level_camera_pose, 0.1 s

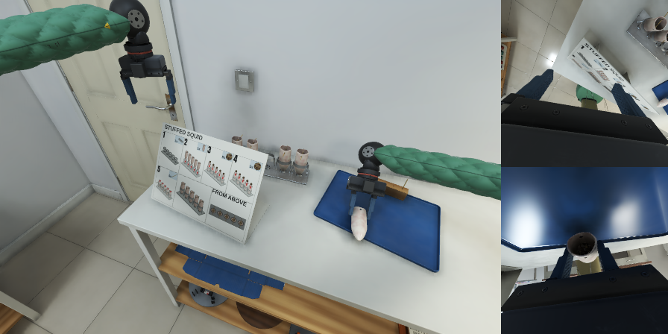R 370 597 478, -23 73 -64, 94 0 -34, 44. L -299 266 655, 0 100 0, 100 0 0, 110. Base. Camera 641, 0 63 77, 100 0 0
R593649370477573436594500466044 L425567414500600500600500500110 B500500500

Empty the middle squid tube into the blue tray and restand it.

R593650370475567430594500466036
